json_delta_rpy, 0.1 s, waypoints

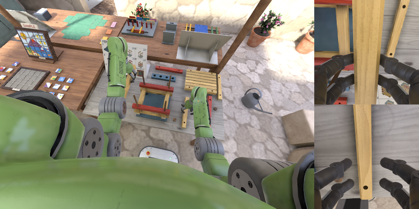R 479 -150 99, 0 0 -100, -2 -100 0, 42, tips 19 -29 146, 18 29 146, -18 28 146, -18 -29 146. L 549 306 283, 1 1 -100, -2 100 1, 27, tips 19 21 146, 18 -22 146, -18 -22 146, -18 21 146. Base. Camera 95 14 907, 43 9 -90, 20 -98 0

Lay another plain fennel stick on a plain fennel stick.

{"right": {"position": {"x": 0.1, "y": -0.4, "z": -0.2}, "rotation": {"roll": 0.1, "pitch": 0.1, "yaw": -0.2}, "thumb": {"thumb_x": 0.0, "thumb_y": -0.1, "thumb_z": 0.0}, "index": {"index_x": 0.0, "index_y": -0.7, "index_z": -0.1}, "middle": {"middle_x": 0.0, "middle_y": -0.6, "middle_z": -0.1}, "ring": {"ring_x": 0.0, "ring_y": 0.4, "ring_z": -0.1}}, "left": {"position": {"x": -6.3, "y": -67.7, "z": 55.0}, "rotation": {"roll": -0.2, "pitch": 0.8, "yaw": 0.2}, "grip": 0.10, "thumb": {"thumb_x": 0.0, "thumb_y": -31.1, "thumb_z": -16.2}, "index": {"index_x": 0.0, "index_y": 44.6, "index_z": -26.4}, "middle": {"middle_x": 0.0, "middle_y": 43.0, "middle_z": -24.9}, "ring": {"ring_x": 0.0, "ring_y": -42.5, "ring_z": -25.1}}, "base": {"forward": -0.5, "left": -0.6, "turn_left": 0.0}}
